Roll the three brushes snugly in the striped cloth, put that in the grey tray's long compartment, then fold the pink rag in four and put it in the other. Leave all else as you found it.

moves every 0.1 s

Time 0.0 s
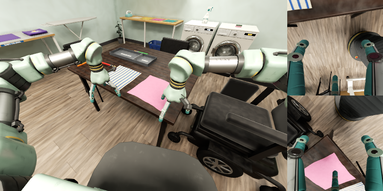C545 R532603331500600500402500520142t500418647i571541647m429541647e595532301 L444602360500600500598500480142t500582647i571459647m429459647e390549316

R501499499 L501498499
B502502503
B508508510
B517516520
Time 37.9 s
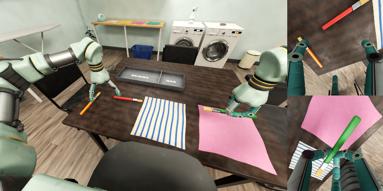C545 R593592317500600500480500402008t500482644i504508640m494508641e633554266 L444601360500600500598500480142t500582647i571459647m429459647e388548315

B499498470
B500499482
hold
hold
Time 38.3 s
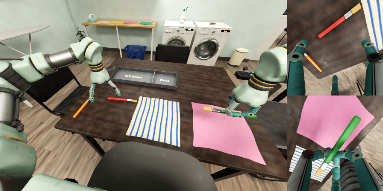C545 R593592317500600500480500402008t500482644i504508640m494508641e634554264 L444601360500600500598500480142t500582647i571459647m429459647e390548316

hold
hold
hold
R491501502 L502499496500490500500t500494500i495503500m505503500
R480504506 L505499493500479500500t500488500i489506500m511506500
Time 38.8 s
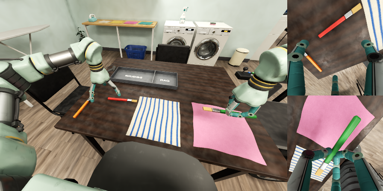C545 R593592317500600500480500402008t500482644i504508640m494508641e634554264 L444601360500600500598500481142t500580647i570460647m430460647e389548316

R464509512 L507500490500467500500t500489500i490506500m510506500
R451512517 L509500488500460500500t500491500i491505500m509505500
R439516521e467509548 L510500487500456500500t500494500i490506500m510506500
R431518523 L510500486500455500500t500495500i490506500m510506500
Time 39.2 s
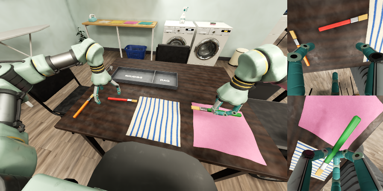C545 R580596322500600500480500402008t500482644i504508640m494508641e627557275 L447601357500600500598500521115t500567647i556468647m444468647e390551316

R426519525 L510499486501455500500t500495500i491505500m509505500
R424519525 L510499485500455500500t500493500i490506500m510506500
R424519526501500500500 L510500485500454500500t500492500i490506500m510506500
R425519525 L511500485500454500500t500492500i490506500m510506500
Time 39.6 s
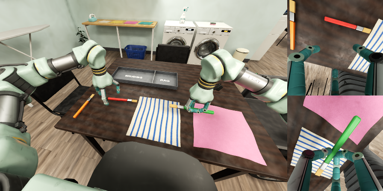C545 R556602331500600499480500402008t500482644i504508640m494508641e612561292 L450602353500600500576500565090t500558647i544475647m456475647e390554317

R425519525e438508542 L511500486500454500500t500491500i490506500m510506500
R426519525e437507537 L511499486500456500500t500491500i490506500m511506500
R432519523e438510531 L509499488500461500500t500492500i489506500m511506500
R441519520 L507499489500469500500t500489500i495503500m505503500
